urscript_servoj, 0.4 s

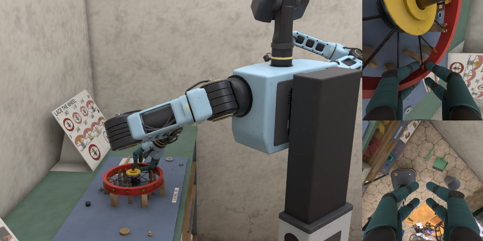R joints 112 88 -85 127 -72 111 -48, 332 -341 333, 0 0 -100, 1 -100 0, 13, tips 19 -14 131, 19 15 131, -19 15 131, -19 -14 131. L joints 61 54 -89 117 -156 80 105, 505 236 87, 58 25 -78, 65 42 63, 10, tips 19 13 131, 19 -13 131, -19 -12 131, -19 12 131. Torso joints 754. Base. Camera -687 904 683, 77 -56 -30, -59 -81 -2
servoj([1.9564, 1.5384, -1.4871, 2.2180, -1.2631, 1.9320, -0.8389]) # right
rq_move(226) # right
set_thumb([0.019, -0.014, 0.131]) # right
set_index([0.019, 0.015, 0.131]) # right
set_middle([-0.019, 0.015, 0.131]) # right
set_ring([-0.019, -0.014, 0.131]) # right
servoj([1.0663, 0.9436, -1.5590, 2.0473, -2.7194, 1.3965, 1.8265]) # left
rq_move(233) # left
set_thumb([0.019, 0.013, 0.131]) # left
set_index([0.019, -0.013, 0.131]) # left
set_middle([-0.019, -0.012, 0.131]) # left
set_ring([-0.019, 0.012, 0.131]) # left
set_torso([0.754])
set_base([0.000, 0.000, 0.0000])

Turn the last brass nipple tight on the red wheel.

servoj([1.9555, 1.5374, -1.4881, 2.2159, -1.2650, 1.9304, -0.8406]) # right
set_index([0.019, 0.014, 0.131]) # right
set_middle([-0.019, 0.014, 0.130]) # right
servoj([1.0533, 0.9081, -1.5971, 2.0366, -2.8305, 1.4341, 1.8389]) # left
rq_move(254) # left
set_thumb([0.019, 0.009, 0.130]) # left
set_index([0.019, -0.008, 0.129]) # left
set_middle([-0.019, -0.006, 0.129]) # left
set_ring([-0.019, 0.006, 0.129]) # left
